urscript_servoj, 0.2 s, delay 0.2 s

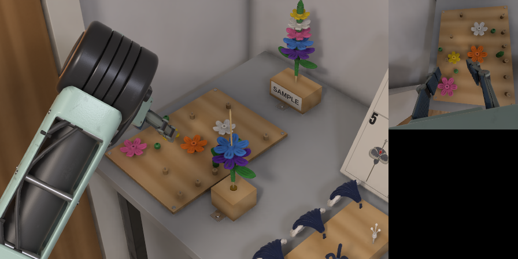R joints 18 49 48 100 92 -41 86, 663 132 60, 53 -5 -85, -9 -100 0, 69. Torso joints 307. Base. Camera -152 -437 919, 65 38 -66, 46 -89 -6
servoj([0.3057, 0.8534, 0.8355, 1.7529, 1.6124, -0.7124, 1.4946])
rq_move(128)
set_torso([0.307])
set_base([0.000, 0.000, 0.0000])

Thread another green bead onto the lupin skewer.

servoj([0.2848, 0.8875, 0.7963, 1.7601, 1.5440, -0.6911, 1.5616])
rq_move(208)
